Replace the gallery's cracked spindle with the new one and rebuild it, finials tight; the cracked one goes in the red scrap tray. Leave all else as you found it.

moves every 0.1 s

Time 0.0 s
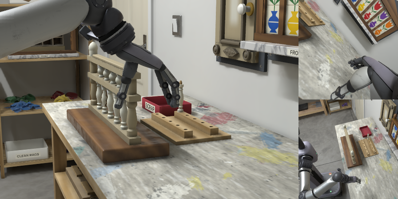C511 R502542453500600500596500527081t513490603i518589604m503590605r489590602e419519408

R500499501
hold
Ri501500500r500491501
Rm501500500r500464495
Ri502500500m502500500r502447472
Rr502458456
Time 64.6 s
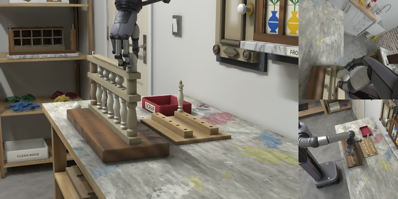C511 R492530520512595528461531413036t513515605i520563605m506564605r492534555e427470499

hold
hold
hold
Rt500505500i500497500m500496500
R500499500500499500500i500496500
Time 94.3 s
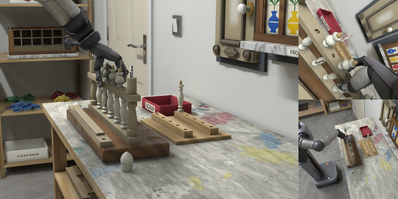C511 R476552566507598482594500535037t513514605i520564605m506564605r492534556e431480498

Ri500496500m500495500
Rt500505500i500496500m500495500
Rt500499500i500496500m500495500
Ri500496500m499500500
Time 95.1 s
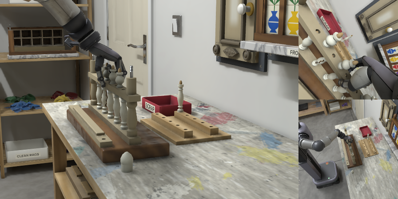C511 R475552566507598482594500535025t513520604i520558605m505558605r492534554e431480498

Ri499489497m499488495r500500498
Rr500500498
Rr500500498
R499499501i499490497m500488496r500500498
hold
Rr500500498
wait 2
Rt502523492r500499503
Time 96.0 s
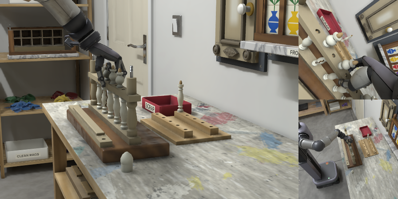C511 R476552566507598482594500535025t513520605i520557605m506557605r492534549e431480498

hold
Rr500499503
Rr500499503
Rr500498502
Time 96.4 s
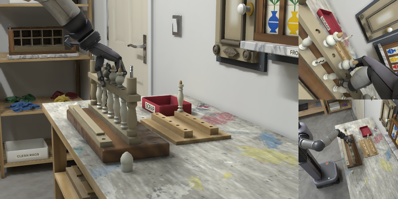C511 R475552566507598482594500535024t513520604i520557605m506557605r492532554e431480498

Rr500498502
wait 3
R499497501
R499495501
R499491501
R499487501
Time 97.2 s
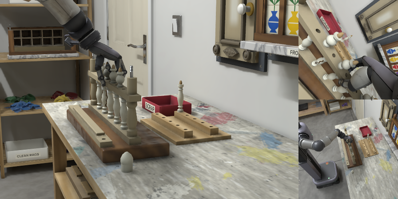C511 R476551566507598482594500535024t513520604i520558605m506558605r492530555e431480498

R499481500
R499474500
R499469501
R499467501e493491495
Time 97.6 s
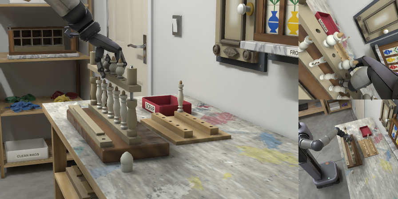C511 R476544566507598482594500535024t513521604i520558605m506558605r492530555e429477496

R499466501e493491495
R499466501e493492495
R499466501
R498467501
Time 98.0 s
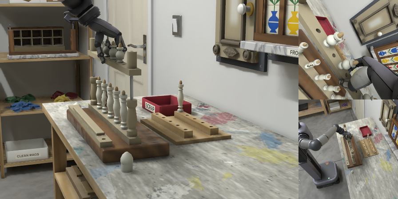C511 R476534566507598482594500535024t513521604i520558605m506558605r492530555e427474495

R498476501
R499485501
hold
hold
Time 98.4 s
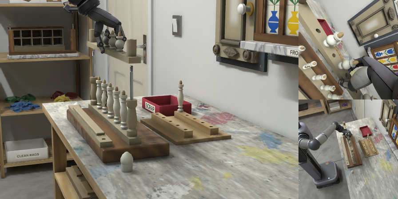C511 R476528566507598482594500535024t513521604i520558605m506558605r492530555e426473495

hold
hold
R488498497499501499500
R477498493
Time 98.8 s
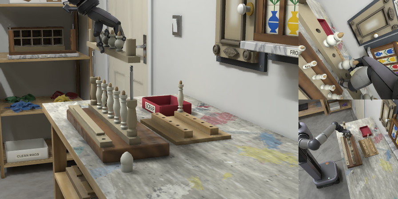C511 R474528566507598482594500535024t513521604i520558605m506558605r492530555e426472495

R463499488499502499500
R454502485e487505476
R456514486e491509478
R464529489500500500500
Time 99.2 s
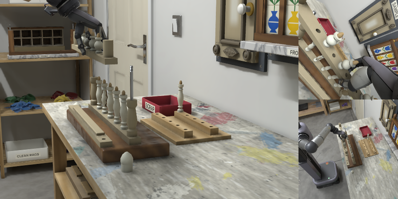C511 R462530561508598481594499533024t513521604i520558605m506558605r492530555e422473488

R477543494
R487552499
R494556501
R497557502
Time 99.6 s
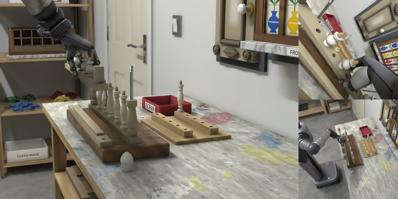C511 R458546560507598481594499533024t513521604i520558605m506558605r492530555e425477488

R500555503e518519513
R501552503e518521515
R504548503
R505544503
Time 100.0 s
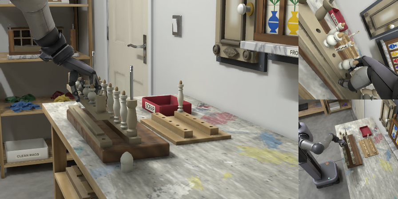C511 R458561561507598481594499533024t513521604i520558605m506558605r492530555e430483493

R504535503
R502526502
R500517501
R499511501
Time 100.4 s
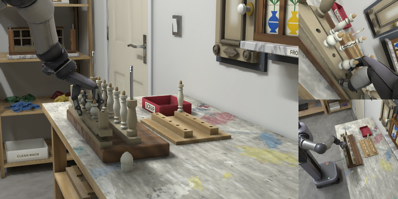C511 R459572561507598481594499534024t513521604i520558605m506558605r492530555e434488497

R499506501
hold
hold
R499500500
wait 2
Rt501512497i499495499m500494498r500499501
Rt500499500i500499500m500499500r500501500
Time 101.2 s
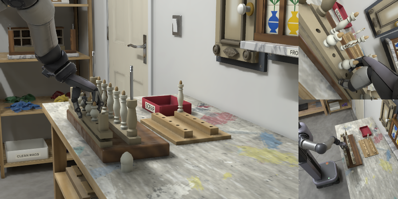C511 R459573561507598482594499534025t513520604i520558605m506558605r492530555e434489497

Rt500498500i500501500m500501500r500500499
Rt500498500i500503500m500503500
Rt500497500i500504500m500504500
Rt500495500i500505500m500505500r500501501
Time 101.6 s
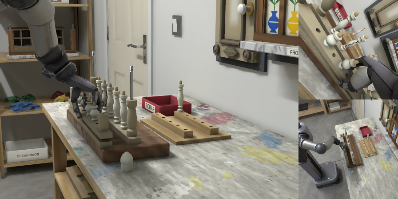C511 R459573561507598481594499534031t513517604i520561605m506561606r492530554e434489497

Rt500496500i500503500r500502501
Rt500498500r500503501
hold
Rt500501500
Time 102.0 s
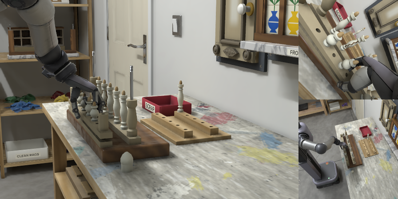C511 R459573561507598481594499534038t513514604i520564605m506564606r492533555e434489497

R499491501
R499478501
R499464501
R499456501
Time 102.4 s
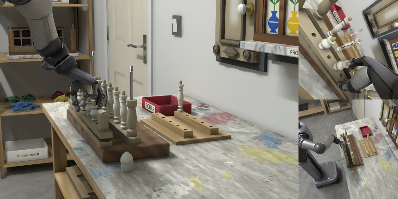C511 R459566561507598481594499533037t513515604i520564605m506564606r492533556e433486496

R498453502502500501500e485484484
R496452503505500502500
R494453506509499504500
R494454510514499505500
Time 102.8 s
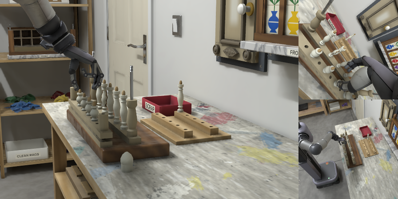C511 R458551562505599487594500534037t513515604i520564605m506564606r492533556e428481490

R501463520515499505500
R515476532511499504500
R528490542507499503500
R537500549
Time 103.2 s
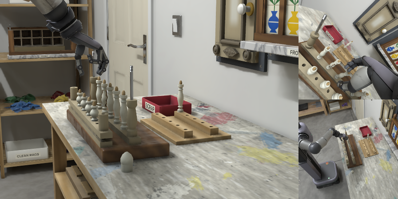C511 R463544572500600499594500535037t513515604i520564605m506564606r492533556e427479491

R533503543e521497543
R522502529
hold
hold
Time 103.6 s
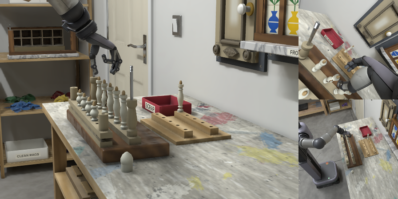C511 R470545581499600500594501535037t513515604i520564605m506564606r492533556e432478502

R499500501500500499500
R499500501
hold
R499504501
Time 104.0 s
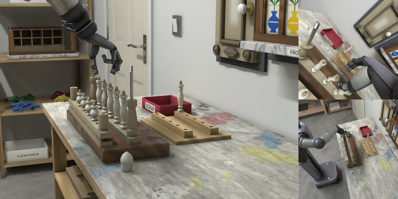C511 R470545581500600500594500535037t513515604i520564605m506564606r492533556e432478502

R498512500
R497518500
R497520501
R498519501
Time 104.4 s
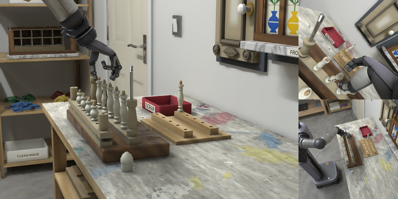C511 R470550581500600500594500535037t513515604i520564605m506564606r492533556e433479503

R499517501
R499513501
hold
hold
